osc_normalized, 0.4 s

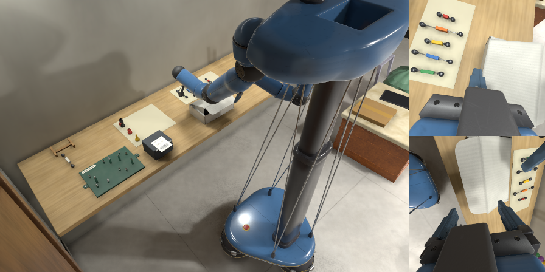R 441 -41 1047, 37 0 -93, 93 0 37, 94. L 646 18 997, 2 -58 -81, -100 -5 0, 0. Base. Camera -516 913 2049, 56 -44 -70, -65 -76 -4

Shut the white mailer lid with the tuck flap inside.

[0.021, 0.004, -0.056, 0.001, 0.010, -0.007, -1.00, -0.001, -0.002, -0.070, 0.000, 0.001, -0.014, 1.00, 0.000, 0.000, 0.000]
